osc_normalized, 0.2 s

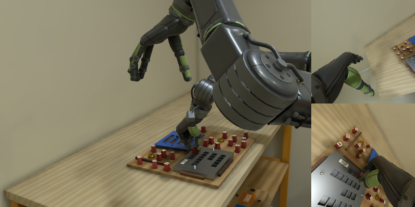R 475 -61 56, -22 -21 -95, 97 -16 -19, 1, tips 16 36 124, 16 59 125, 6 45 63, -10 43 56, -22 42 51. L 443 255 369, 0 0 -100, -100 0 0, 96, tips 15 12 123, 21 -106 124, 4 -106 125, -13 -107 122, -28 -104 102. Base. Camera 147 936 515, 40 -87 -27, -91 -41 -5

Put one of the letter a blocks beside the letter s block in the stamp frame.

[0.002, -0.001, -0.012, 0.109, -0.138, -0.012, 1.00, 0.000, 0.000, 0.000, 0.000, 0.000, 0.000, 0.000, 0.000, 0.000, 0.000, 0.000, 0.000, 0.000, 0.000, 0.000, 0.000, 0.000, 0.000, 0.000, 0.000, 0.000, -1.00, 0.000, 0.000, 0.000, 0.000, 0.000, 0.000, 0.000, 0.000, 0.000, 0.000, 0.000, 0.000, 0.000, 0.000, 0.000, 0.000, 0.000, 0.000]
